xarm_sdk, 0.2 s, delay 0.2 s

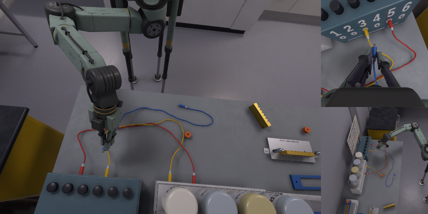R 751 -219 124, 46 -18 -87, -51 -86 -9, 12. Base. Camera 887 -87 697, -39 12 -91, 14 99 7
arm.set_servo_cartesian([750.5, -218.8, 123.6, -174.2, -29.0, -33.4])
arm.set_gripper_position(82)
base.move(0.0, 0.0, 0.0)

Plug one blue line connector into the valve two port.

arm.set_servo_cartesian([801.0, -180.2, 87.0, -180.8, -26.4, -13.7])
arm.set_gripper_position(0)
base.move(0.2, 0.0, 0.0)
